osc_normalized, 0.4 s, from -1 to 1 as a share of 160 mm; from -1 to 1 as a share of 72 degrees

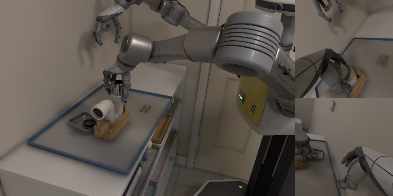R 688 -186 281, 0 0 -100, 94 35 0, 53, tips 13 16 134, 26 86 136, 6 86 136, -11 43 72. L 641 29 140, 0 -1 -100, -64 77 -1, 65, tips 12 -10 134, 26 -92 136, 7 -92 135, -11 -44 71. Camera 604 824 539, -8 -88 -46, -100 7 4

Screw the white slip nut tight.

[0.000, -0.001, 0.000, 0.000, 0.000, 0.000, -0.03, 0.000, 0.000, 0.000, 0.000, 0.000, 0.000, 0.000, 0.000, 0.000, 0.000, 0.000, 0.000, 0.004, -0.005, 0.007, 0.000, 0.000, 0.000, -0.26, 0.000, 0.000, 0.000, 0.000, 0.000, 0.000, 0.000, 0.000, 0.000, 0.000, 0.000, 0.000]
